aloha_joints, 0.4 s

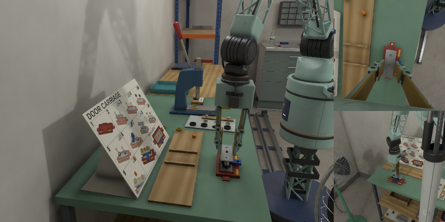R joints -55 44 108 -2 27 148, 461 614 880, 3 0 -100, -100 0 -3, 39. Torso joints 146. Base. Camera 505 1465 1338, 19 -91 -36, -98 -20 -1
[-0.968, 0.766, 1.882, -0.044, 0.479, 2.577, 0.22, 0.146, 0.000, 0.000, 0.000]

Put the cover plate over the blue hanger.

[-0.985, 0.770, 1.904, -0.121, 0.434, 2.663, 0.17, 0.146, 0.000, 0.000, 0.000]
